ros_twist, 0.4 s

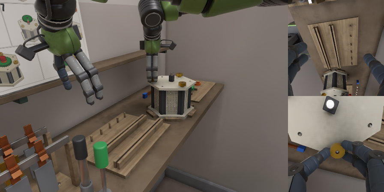R 509 46 139, -1 2 -100, -49 87 3, 17, tips 0 -17 146, 12 18 147, -12 17 147. L 475 402 202, -3 -21 -98, 99 -14 0, 99, tips 0 59 146, 12 -58 147, -12 -57 147. Base. Camera 102 666 351, 55 -75 -36, -81 -58 -3

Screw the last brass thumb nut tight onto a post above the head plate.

right_twist: {linear: {x: -0.005, y: -0.003, z: -0.002}, angular: {x: 0.01, y: 0.00, z: -1.89}}
right_gripper: {position: 0.000}
right_thumb: {thumb_x: 0.000, thumb_y: 0.049, thumb_z: -0.031}
right_index: {index_x: 0.000, index_y: -0.040, index_z: -0.020}
right_middle: {middle_x: 0.000, middle_y: -0.040, middle_z: -0.020}
left_twist: {linear: {x: 0.000, y: 0.000, z: 0.000}, angular: {x: 0.00, y: 0.00, z: 0.00}}
left_gripper: {position: 0.100}
left_thumb: {thumb_x: 0.000, thumb_y: 0.000, thumb_z: 0.000}
left_index: {index_x: 0.000, index_y: 0.000, index_z: 0.000}
left_middle: {middle_x: 0.000, middle_y: 0.000, middle_z: 0.000}
cmd_vel: {linear: {x: 0.000, y: 0.000}, angular: {z: 0.000}}
